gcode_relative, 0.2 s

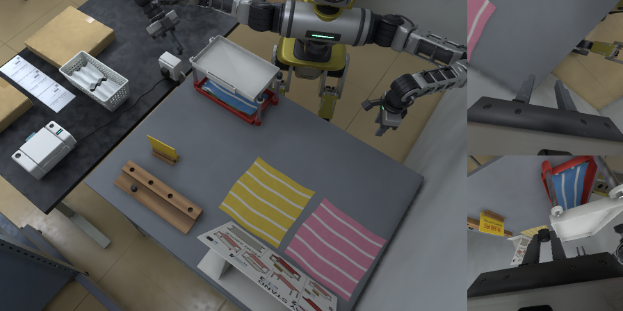R 181 -505 230, 41 59 -70, -82 57 0, 21. L 385 222 212, 0 0 -100, -100 -1 0, 41. Base. Camera 1080 -139 1236, -44 -8 -89, -17 99 -1

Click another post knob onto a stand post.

T1 G91 G1 X-14.1 Y8.7 Z-5.5 A-0.1 B-0.2 C3.7 S0.4
